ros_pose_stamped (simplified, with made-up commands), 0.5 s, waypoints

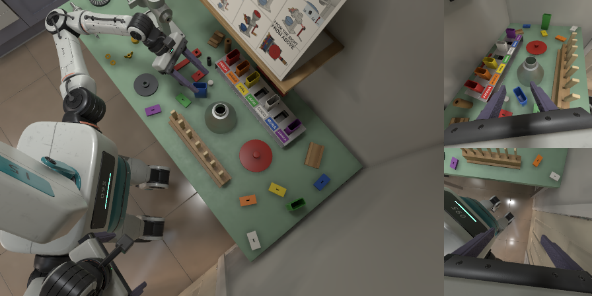R 250 -170 328, 0 0 -100, 64 -77 0, 128. L 368 408 132, 63 -25 -73, -38 -93 -1, 67. Camera 474 -51 1063, -1 23 -97, 100 6 0
right_pose: {position: {x: 0.2497, y: -0.1701, z: 0.3282}, orientation: {x: -0.940, y: -0.342, z: 0.000, w: 0.001}}
right_gripper: {position: 0.1280}
left_pose: {position: {x: 0.3676, y: 0.4075, z: 0.1318}, orientation: {x: 0.912, y: -0.181, z: 0.361, w: 0.068}}
left_gripper: {position: 0.0666}

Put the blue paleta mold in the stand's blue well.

right_pose: {position: {x: 0.2498, y: -0.1701, z: 0.3282}, orientation: {x: -0.940, y: -0.341, z: 0.000, w: 0.001}}
left_pose: {position: {x: 0.3681, y: 0.4065, z: 0.0767}, orientation: {x: 0.912, y: -0.181, z: 0.361, w: 0.068}}
